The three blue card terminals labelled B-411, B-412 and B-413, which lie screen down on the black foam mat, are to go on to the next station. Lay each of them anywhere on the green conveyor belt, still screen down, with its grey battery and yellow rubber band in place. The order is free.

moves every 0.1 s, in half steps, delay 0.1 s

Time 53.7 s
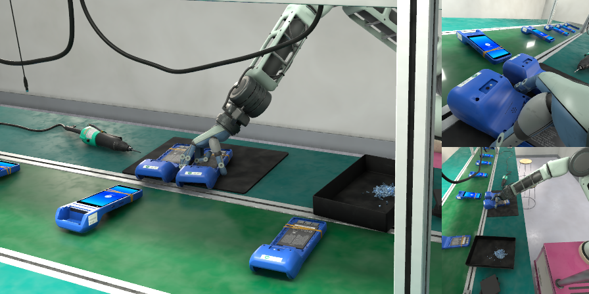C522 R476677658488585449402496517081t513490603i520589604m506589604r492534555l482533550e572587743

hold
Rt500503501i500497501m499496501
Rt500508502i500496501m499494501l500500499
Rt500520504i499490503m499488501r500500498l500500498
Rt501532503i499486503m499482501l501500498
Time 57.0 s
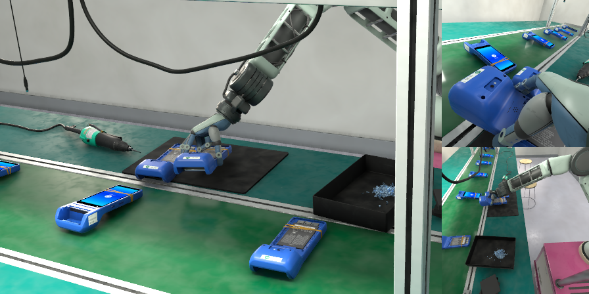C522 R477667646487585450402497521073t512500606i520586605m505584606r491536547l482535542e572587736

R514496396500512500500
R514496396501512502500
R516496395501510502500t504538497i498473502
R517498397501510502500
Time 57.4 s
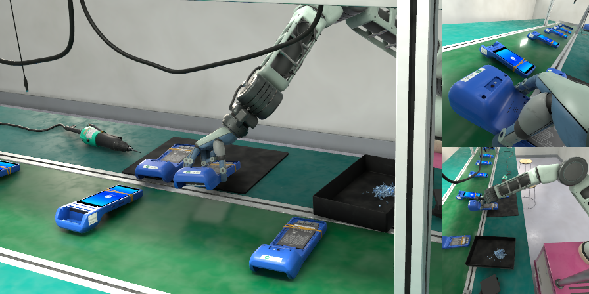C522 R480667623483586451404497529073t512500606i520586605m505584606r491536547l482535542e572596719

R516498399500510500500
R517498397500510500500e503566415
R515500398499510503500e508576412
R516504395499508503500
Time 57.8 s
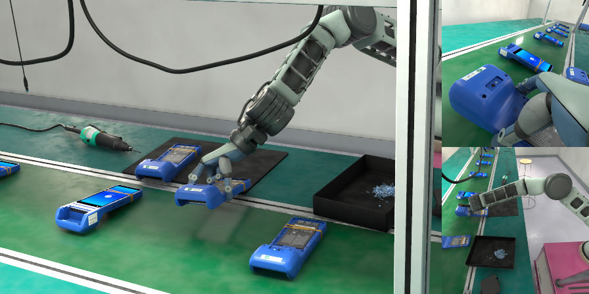C522 R483668601479586453407498536073t513499606i519586605m505584606r491536547l482535542e573610700

R515506400500506500500
R514512418500504500500
R511518436
R506524465
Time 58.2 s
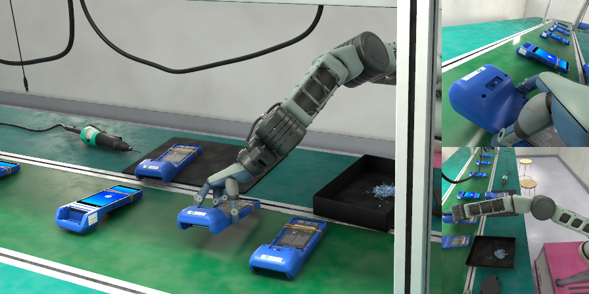C522 R486671581478586454408498540073t513499606i519586605m505584606r491536547l482535542e578631681

R502528489
R501524502
R501520502
R501508502t501539497m500482499
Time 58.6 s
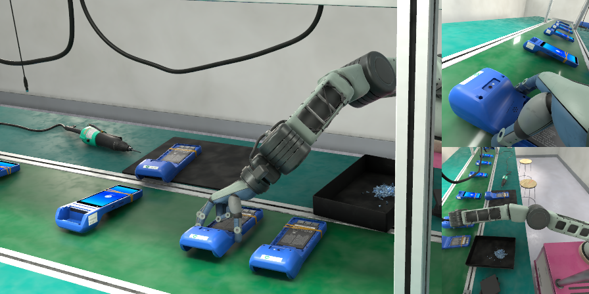C522 R487677578477586454408497540073t514499606i519585605m505584606r491536547l482535542e579634679

hold
R503502501
hold
R503496501500500500500
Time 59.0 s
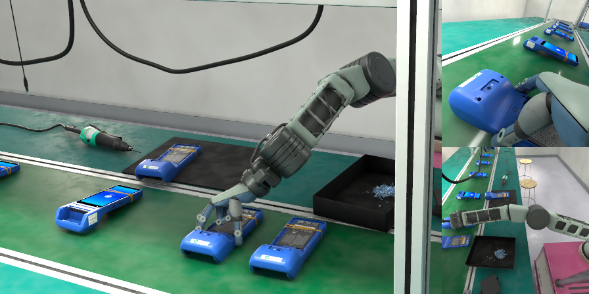C522 R487678578476585454409497540073t514499606i520585605m505584606r491536547l482535542e579634679

hold
R501496502
hold
R503496501500500500500
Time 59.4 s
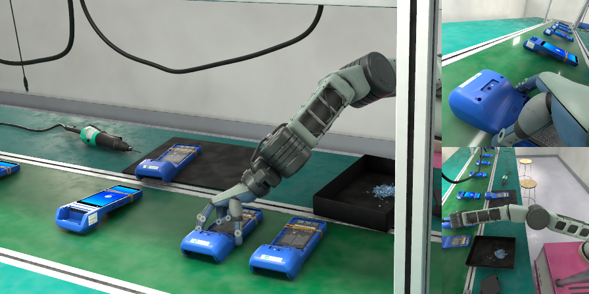C522 R487678578476586454409496540073t513499605i520585605m505584606r491536547l482535542e579634679

hold
hold
hold
Rt501537497i498476502m501483499
Rt500518501i499489502m500492500
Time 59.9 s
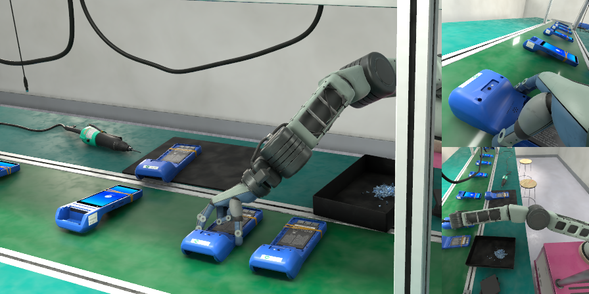C522 R487678578476586454409496540073t512499605i520585605m505584606r491536547l482535542e579634679

Rt500499500i500501500m499500500
Rt501498500i500502500m500502500
Rt501498500i500502499m500502500
hold
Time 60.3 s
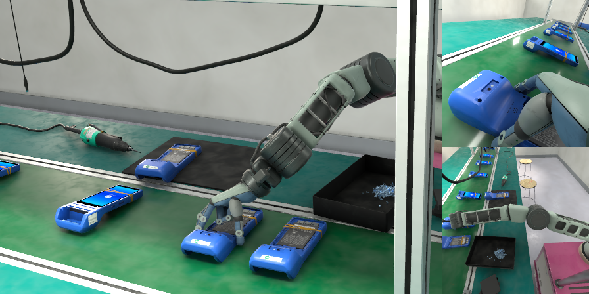C522 R487678578476586454409496540079t512495605i520587605m505586605r491536547l482535542e579634679

hold
hold
R506484510499500498500t501501500i500503499m500502500
R513470525
R525456546m500502500
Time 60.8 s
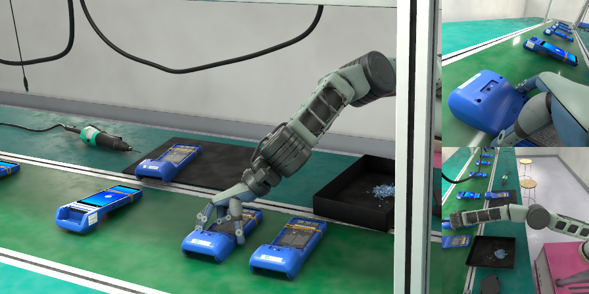C522 R487676579477586454409497540079t513495605i520587605m505587605r491536547l482535542e578628682

R533454562t500497499r500499503l500499503
R529454582t500496499m500501500
R513464591500498500500t500495499m500501500r500498506l500498505
R487476594500496500500r500499503l500499502e490432580
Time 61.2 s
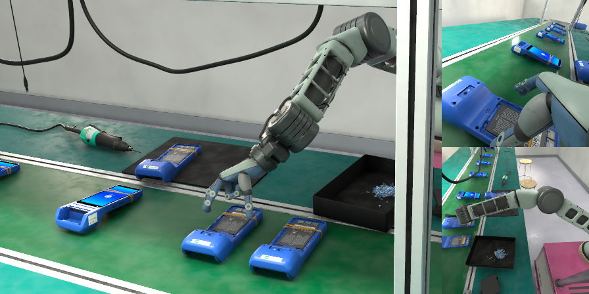C522 R492667594476585453409497540081t513493604i520589604m505589605r491535549l482534545e579604698

R465488594e479458575
R452494592501496497500r500500502l501500501
R452492588500494500500
R451494593500494500500
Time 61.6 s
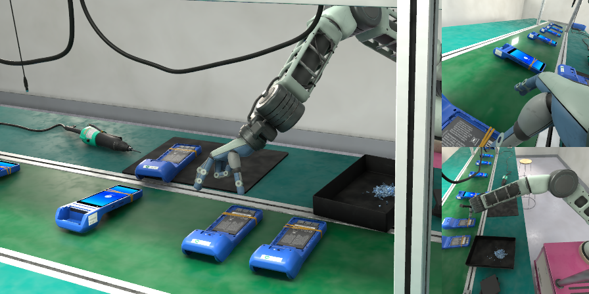C522 R484665614478585453407497537081t513490603i520589604m505589605r491534553l482533547e574597714

R453494590500496500500r500500502l500500501
R450494592500496500500l500500501
R454492587500496500500l500500501
R453494590500496500500r500500501l500500501e480494565
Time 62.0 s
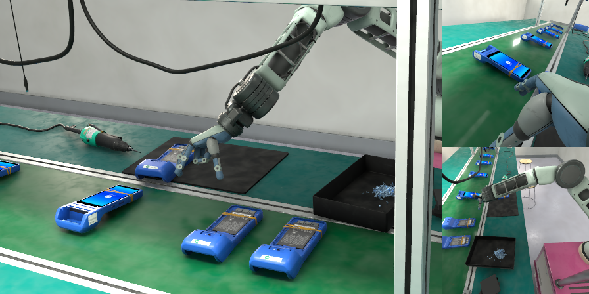C522 R473665633480585452406497534081t513490603i520589604m505589605r492534555l482533549e571593727

R451494591500496500500l500500501
R451496591500496500500
R451494591500494500500
R455494586
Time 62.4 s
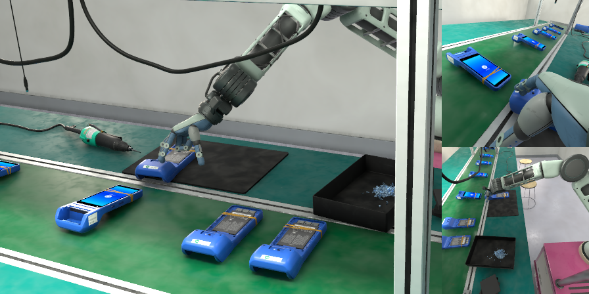C522 R462664653482585451405497531081t513490603i520589604m505589605r492534555l482533550e567593740

R459494576498496501500
R468494558
R478496543500498500500
R490494521
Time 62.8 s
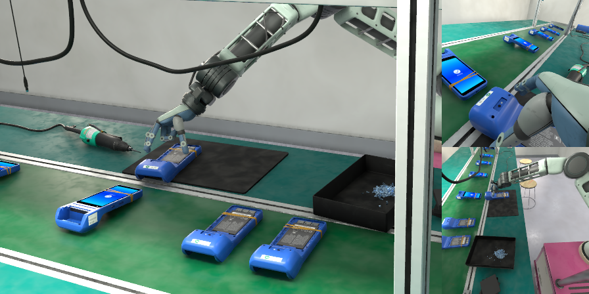C522 R453664667483585450404497528081t513490603i520589604m505589605r492534555l482533550e564594749

hold
hold
hold
R503514501e496506500
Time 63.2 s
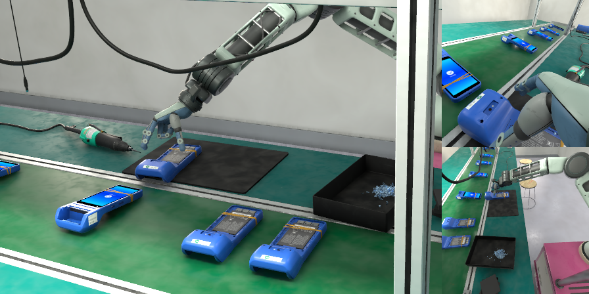C522 R452663669483585450404497528081t513490603i520589604m505589605r492534555l482533550e564595750

R504532502500502500500e494508494
R502540503500504500500e495508489
R504536502e496508486
R504534502500502500500e495508489
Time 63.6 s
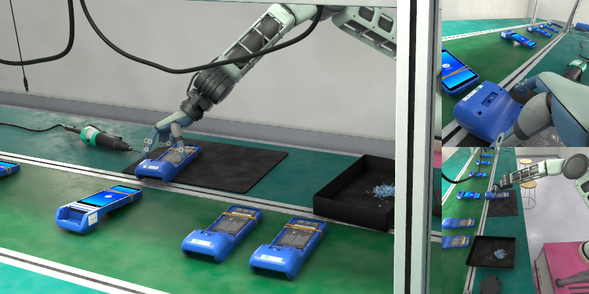C522 R452672670482585451405497530081t513490603i520589604m505589605r492534555l482533550e563596748

R503528498e495508489
R502522499e495508492
R503514501e497506495
R501506502
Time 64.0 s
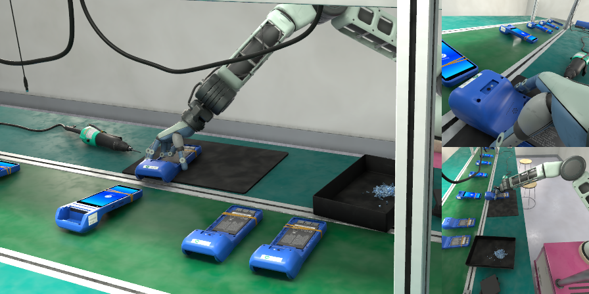C522 R452676670482585451405497530081t513490603i520589604m506589605r492534555l482533550e562598746

R503504501m499501500
Rm498501500
hold
Rt500503501i500497501m498497500
Rt500508502i500496501m498495501
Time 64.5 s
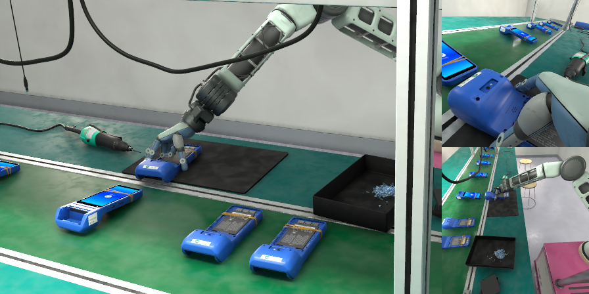C522 R452677670481585451405497530081t513490604i519588605m507589605r492534555l482533550e562597746

Rt500520504i500490503m498488502r500500498l501500498
Rt500526503i500488503m498485501
Rt500525503m498484501r500500497
Rt499527502i499486503l501500498
